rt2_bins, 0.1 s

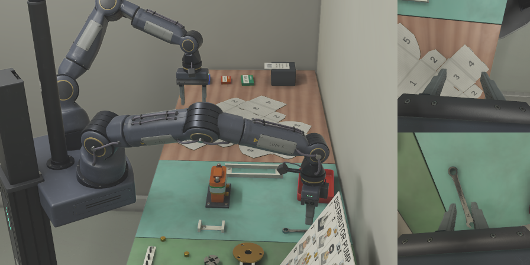R 515 -603 913, 0 0 -100, 71 71 0, 28. L 490 42 1043, 0 0 -100, -82 57 0, 65. Base. Camera -436 -1711 1911, 42 79 -45, 87 -49 -3

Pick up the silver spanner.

0 128 127 128 130 128 136 190 128 128 128 128 128 128 104 128 128 128
